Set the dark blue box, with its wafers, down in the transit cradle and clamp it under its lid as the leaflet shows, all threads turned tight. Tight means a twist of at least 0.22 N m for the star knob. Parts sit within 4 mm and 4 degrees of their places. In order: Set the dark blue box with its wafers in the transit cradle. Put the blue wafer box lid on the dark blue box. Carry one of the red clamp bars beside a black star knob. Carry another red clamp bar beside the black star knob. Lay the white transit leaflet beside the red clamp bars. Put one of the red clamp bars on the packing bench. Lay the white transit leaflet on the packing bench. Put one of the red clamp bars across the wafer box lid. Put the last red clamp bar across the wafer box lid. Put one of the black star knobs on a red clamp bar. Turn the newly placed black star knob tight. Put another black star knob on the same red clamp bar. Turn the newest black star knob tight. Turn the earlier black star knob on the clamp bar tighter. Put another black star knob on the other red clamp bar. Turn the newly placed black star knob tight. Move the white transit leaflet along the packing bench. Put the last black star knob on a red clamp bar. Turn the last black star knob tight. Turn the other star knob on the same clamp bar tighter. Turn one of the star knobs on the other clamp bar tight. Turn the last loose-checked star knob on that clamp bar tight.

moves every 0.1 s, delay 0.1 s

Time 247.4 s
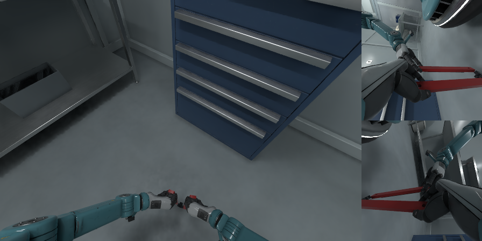C555 R513696277486578561404474512012t515529624i515566625m506545562e578607220 L489696283536575555408521532013t515473624i515435625m506455562e420603241 E500555

B469440473
B468438472
B467437471
B467436471
B467435471
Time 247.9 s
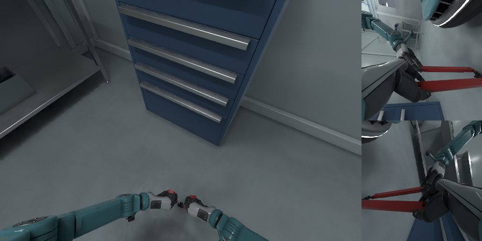C555 R513696277486578561404474512012t515529624i515566625m506545562e578607220 L489696282536575555408521532013t515473624i515435625m506455562e420603241 E500555

B467435471
B467435471
B467436471
B468438472
B469439472
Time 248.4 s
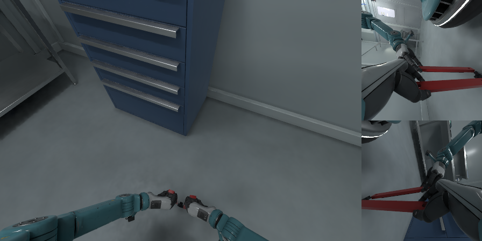C555 R513696277486578561404474512012t515529624i515566625m506545562e574607223 L489696282536575555408521532013t515473624i515435625m506455562e416603242 E500555

B469441473
B470443474
B472446476
B475449477
B476453479
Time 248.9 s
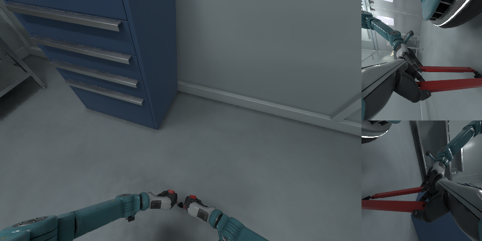C555 R513696277486578561404474512012t515529624i515566625m506545562e575607222 L489696283536575555408521532013t515473624i515435625m506455562e417603242 E500555

B478456480
B480460482
B482464484
B484468486
B487473488
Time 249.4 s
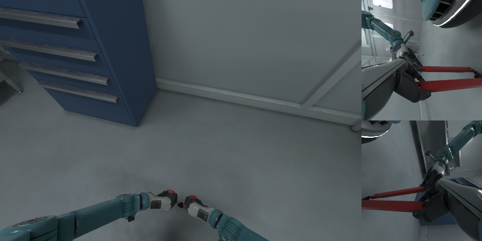C555 R513696277486578561404474512012t515529624i515566625m506545562e576607221 L489696283536575556408521532013t515473624i515435625m506455562e418603241 E500555

B489478490
B492483493
B494488495
B497493497
hold
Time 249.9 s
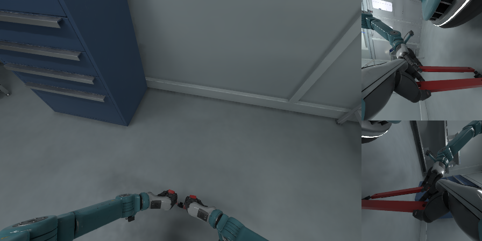C555 R513696277486578561404474512012t515529624i515566625m506545562e577607220 L489696282536575555408521532013t515473624i515435625m506455562e420603241 E500555

B500497500
B500494499
B499489498
B499484498
B500480499
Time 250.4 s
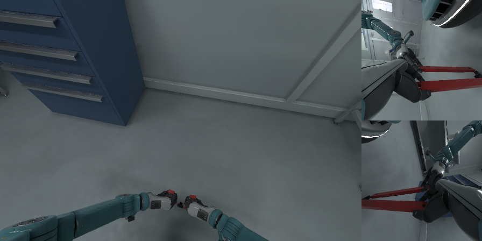C555 R513696277486578561404474512012t515529624i515566625m506545562e578607220 L489696283536575555408521532013t515473624i515435625m506455562e420603241 E500555

B500476498
B499473497
B499469497
B499465497
B499462496
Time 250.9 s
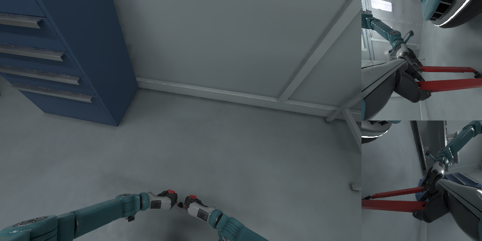C555 R513696277486578561404474512012t515529624i515566625m506545562e576607220 L489696283536575555408521532013t515473624i515435625m506455562e418603241 E500555

B499459496
B499455496
B499452495
B499449495
B498446495
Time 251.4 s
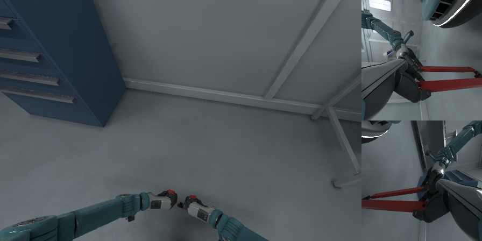C555 R513696277486578561404474512012t515529624i515566625m506545562e578607220 L489696283536575555408521532013t515473624i515435625m506455562e420603241 E500555

B498443495
B498440494
B499438494
B499436493
B498434493
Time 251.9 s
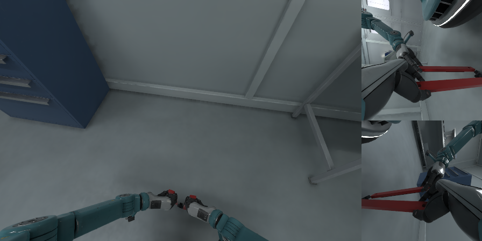C555 R513696277486578561404474512012t515529624i515566625m506545562e574607220 L489696283536575555408521532013t515473624i515435625m506455562e417603241 E500555

B498432494
B498430494
B498429493
B498428493
B498427493
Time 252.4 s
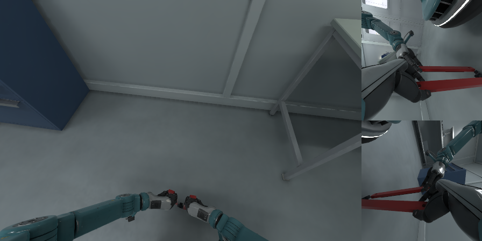C555 R513696277486578561404474512012t515529624i515566625m506545562e578607220 L489696283536575555408521532013t515473624i515435625m506455562e420603241 E500555

B498426493
B498425492
B498425492
B498425493
B497425493
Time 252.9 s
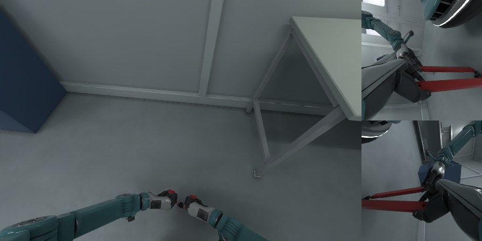C555 R513696277486578561404474512012t515529624i515566625m506545562e578607220 L489696283536575555408521532013t515473624i515435625m506455562e420603241 E500555

B497425493
B498426493
B498427493
B498428493
B498429493
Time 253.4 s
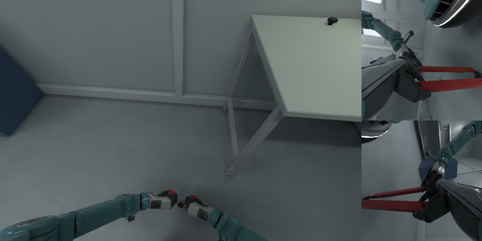C555 R513696277486578561404474512012t515529624i515566625m506545562e578607220 L489696283536575555408521532013t515473624i515435625m506455562e420603241 E500555

B498431493
B498433493
B498434494
B499436494
B499439494
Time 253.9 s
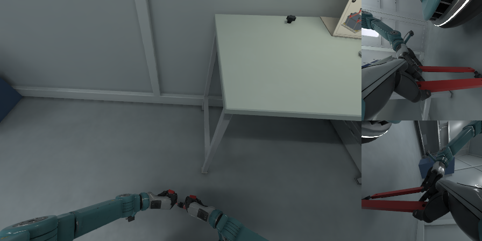C555 R513696277486578561404474512012t515529624i515566625m506545562e574607220 L489696283536575555408521532013t515473624i515435625m506455562e417603241 E500555

B498441494
B498444494
B499446495
B499449495
B499453496
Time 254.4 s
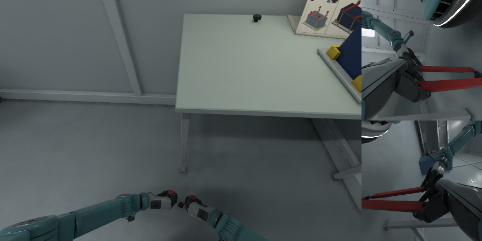C555 R513696277486578561404474512012t515529624i515566625m506545562e575607220 L489696282536575555408521532013t515473624i515435625m506455562e417603241 E500555

B499456496
B499459496
B499463496
B499466497
B499470497
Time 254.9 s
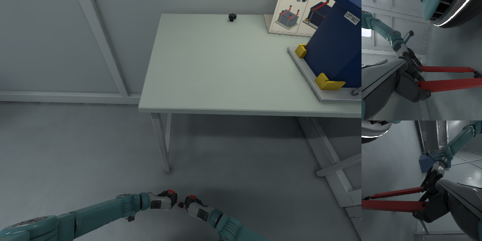C555 R513696277486578561404474512012t515529624i515566625m506545562e576607220 L489696283536575555408521532013t515473624i515435625m506455562e418603241 E500555

B499474497
B499478498
B500482498
B500486499
B500490499
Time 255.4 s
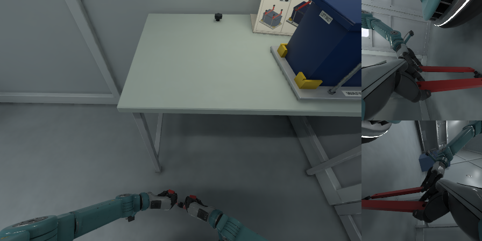C555 R513696277486578561404474512012t515529624i515566625m506545562e577607220 L489696283536575555408521532013t515473624i515435625m506455562e419603241 E500555

B500494499
hold
hold
hold
hold
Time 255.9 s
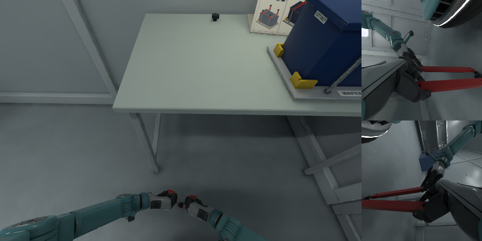C555 R513696277486578561404474512012t515529624i515566625m506545562e578607220 L489696283536575555408521532013t515473624i515435625m506455562e420603241 E500555

hold
hold
R500497500 L500497500
R500495500 L500495500
R500494500 L500494500
R500493499 L500494500
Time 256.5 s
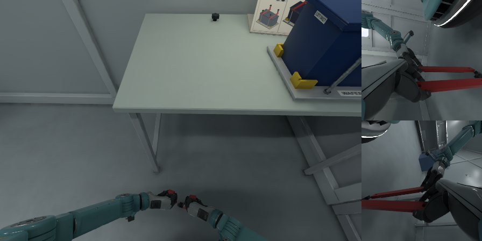C555 R513695277486578561404474512012t515529624i515566625m506545562e579607219 L489695283536575555408521532013t515473624i515435625m506455562e419603241 E500555

R500493500 L500493500
R500494500 L500493499
R500494500 L500494499
R500493500 L500494499
R500493500 L500493500
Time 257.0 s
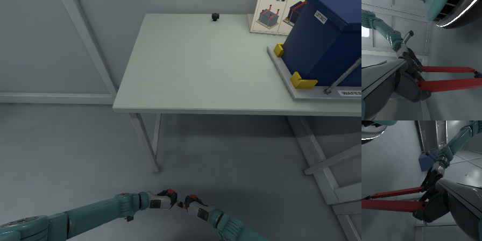C555 R513692277486578561404474512012t515529624i515566625m506545562e581606218 L489692282536575555408521532013t515473624i515435625m506455562e415602241 E500555

R500493499 L500493500
R500492500 L501491500t503482495
R500490500 L500490500
R500488500 L499489500
R500488499 L500488500
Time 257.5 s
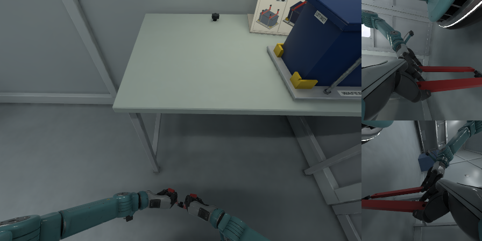C555 R513688277486578561404474512012t515529624i515566625m506545562e584605216 L489688282536575556408521532013t515473624i515435625m506455562e412600241 E500555

R500488500 L500487500
R499487500 L500487499
R500485500 L500486499
R500485500 L501485500
R500485500 L500485501
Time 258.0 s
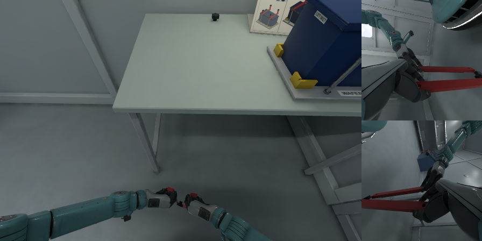C555 R513681277486578560404474512012t515529624i515566625m506545562e588603212 L489681282536575555408521532013t514473624i515435625m506455562e405597242 E500555

R500485500 L500485500
R500485500 L500485500
R500484500 L501484500
R499484500 L500484500
R500484500 L500484499
